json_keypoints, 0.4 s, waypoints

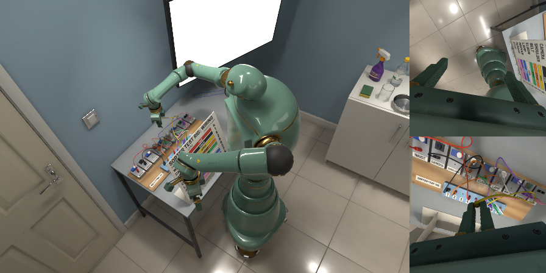R 459 -350 264, 2 -2 -100, -29 -96 1, 10. L 378 288 500, 0 0 -100, 0 -100 0, 110. Base. Camera 394 840 1487, -10 -63 -77, -96 27 -10
{"right": {"points": [456.2, -347.8, 384.1, 463.5, -335.5, 263.9, 454.8, -364.7, 264.3]}, "left": {"points": [378.7, 287.4, 619.5, 378.4, 222.6, 499.4, 378.4, 352.6, 499.6]}, "base": [0.0, 0.0, 0.000]}

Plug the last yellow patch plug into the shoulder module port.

{"right": {"points": [504.8, -277.6, 278.8, 554.8, -297.8, 171.2, 544.3, -314.7, 171.3]}, "left": {"points": [378.7, 287.6, 619.5, 378.4, 222.7, 499.5, 378.4, 352.7, 499.5]}}
